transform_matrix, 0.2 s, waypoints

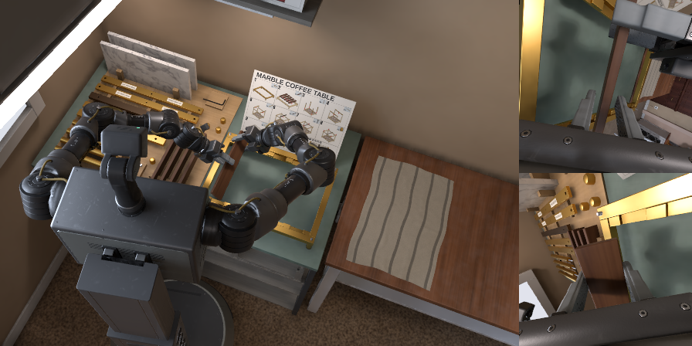R 604 -186 160, 14 68 -71, -15 -70 -70, 49. L 506 -156 175, 2 -72 -70, -14 -69 71, 30. Base. Camera -461 -336 1849, 49 3 -87, 16 -99 5
right matrix: 0.978 -0.153 0.144 0.604 -0.210 -0.698 0.685 -0.186 -0.005 -0.700 -0.714 0.160; gripper: 0.049
left matrix: 0.990 -0.138 0.019 0.506 -0.083 -0.692 -0.717 -0.156 0.112 0.708 -0.697 0.175; gripper: 0.030
base: 0.000 0.000 0.000

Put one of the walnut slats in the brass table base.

right matrix: 0.978 -0.155 0.143 0.604 -0.211 -0.697 0.685 -0.189 -0.007 -0.700 -0.714 0.159; gripper: 0.040
left matrix: 0.990 -0.139 0.018 0.506 -0.084 -0.692 -0.717 -0.154 0.112 0.708 -0.697 0.177; gripper: 0.031
